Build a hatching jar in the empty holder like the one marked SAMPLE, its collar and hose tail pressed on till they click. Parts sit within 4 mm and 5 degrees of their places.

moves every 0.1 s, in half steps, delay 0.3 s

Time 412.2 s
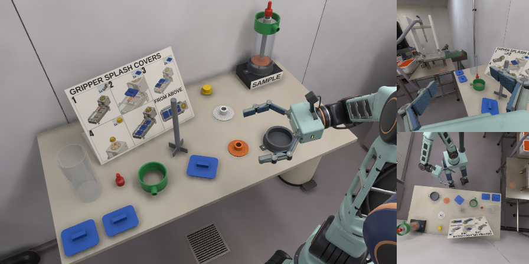C549 R534672393403518484480483597138e589601340

hold
R488502500
R469504500499502497497
R442508503500504493500
R416512503499504490496
R402516504498506487500
R395516504498508485497
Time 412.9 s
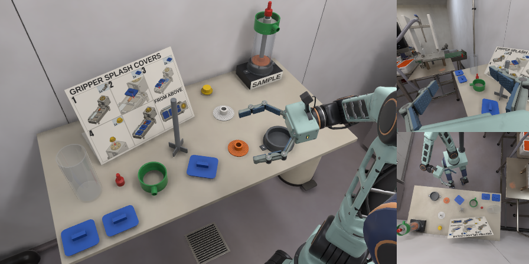C549 R529673394403520484481483597135e588601340

R391516502498510485500
R391516502498510485500
R393516503498510485500
R392516505499510483500
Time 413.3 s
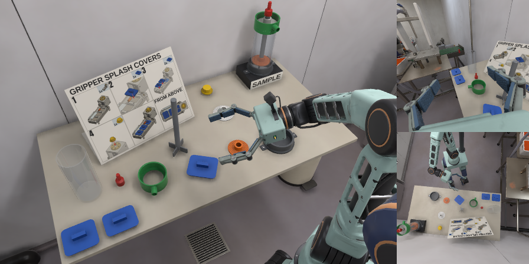C549 R507676394405529488483487598129e582600336

R392518505499512483500
R394516506498512485503
R395516504498510485503
R392516505498510485503e491512558
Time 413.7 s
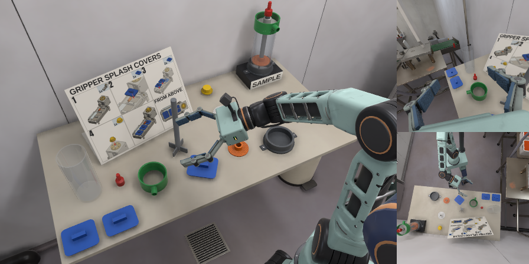C549 R483680395409540493488491599129e578600336

R390516504498512485496e482518564
R390514504498512485500
R390514504498512485500
R391516506497510486500
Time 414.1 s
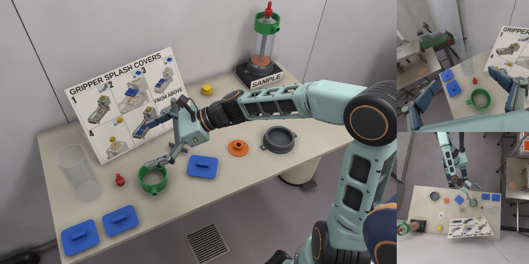C549 R459684396414550497494495600132e576602346

R396516505497510489500
R411514504499508490500
R433510502500506493500
R456508504499506497500
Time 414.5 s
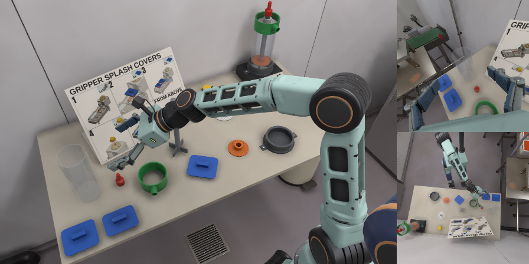C549 R435687396420560501500499600128e564608358

R478506505500504500500
hold
hold
R500500500
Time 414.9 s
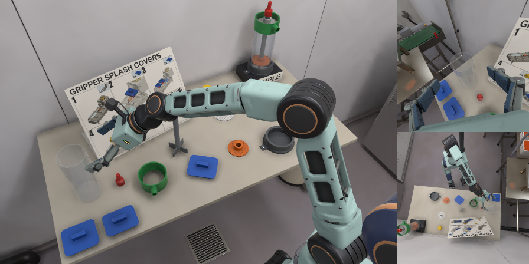C549 R422690397423563503504500600128e550612359

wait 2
R487512499
R474524501
R457538502
R447544503
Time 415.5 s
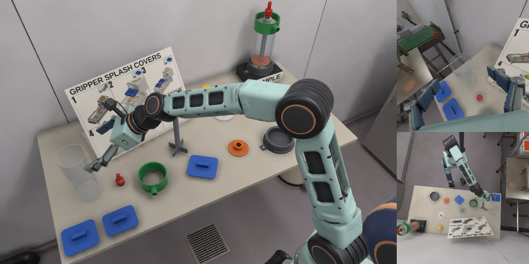C549 R422690397423563504505500600128e550613359

R444546504
R448544501
R460534501
R471522501500500500476
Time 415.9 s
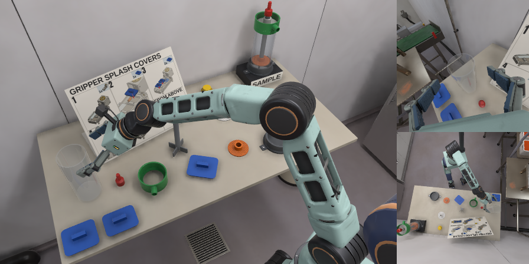C549 R413697397423563504504500600128e541618363

R482514503
R487510502
R493504500
hold
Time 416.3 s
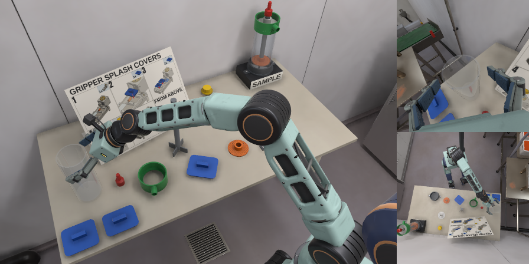C549 R404705398423564503504500600127e532625365

hold
R500500500500502500470
hold
hold
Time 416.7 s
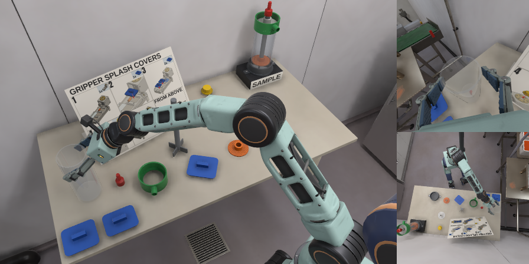C549 R402706398423564503504500600104e531627365

hold
hold
hold
hold
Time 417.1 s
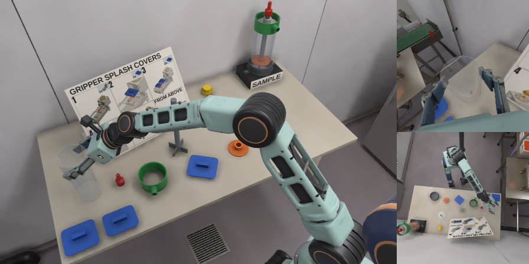C549 R402706398423564504505500600089e531626365

hold
R502482501
R503460502
R511430505502504501500
R525416508502508501500
R540424515500508500500
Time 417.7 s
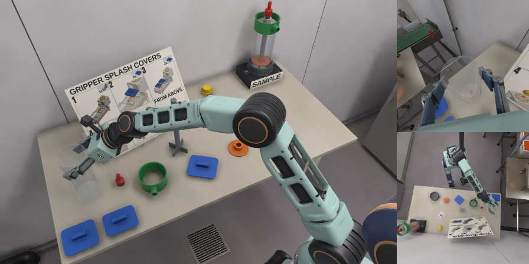C549 R402705398423564504505500600089e531626364

R548444517500508500500
R540466515
R527480509502504501500
R513492506500502500500
